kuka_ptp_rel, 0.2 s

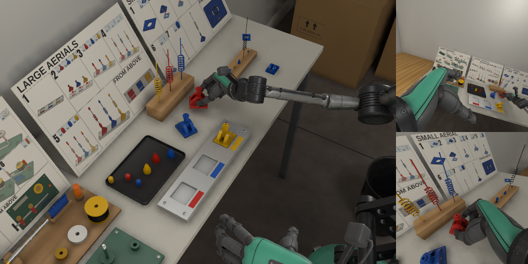R joints 21 23 -10 93 -16 -63 110, 630 -349 50, 69 16 -71, 22 -97 0, 16, tips 15 24 124, 15 67 125, 7 44 65, -10 41 58, -22 41 53. L joints 9 40 37 137 85 -79 49, 408 246 371, 21 -80 -57, -98 -14 -17, 96, tips 15 12 123, 21 -106 124, 4 -106 125, -13 -107 122, -28 -104 102. Torso joints 236. Base. Camera 423 661 1081, 13 -64 -76, -98 -20 0

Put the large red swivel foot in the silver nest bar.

R: PTP_REL {A1 -2.26, A2 1.54, A3 0.22, A4 7.66, A5 4.22, A6 -2.90, A7 -4.63}
R: GRIP(2.0)
R: SET_middle({middle_x 0.0, middle_y 1.1, middle_z -2.4})
R: SET_ring({ring_x 0.1, ring_y 0.7, ring_z -1.3})
R: SET_little({little_x -0.4, little_y 0.8, little_z -1.8})
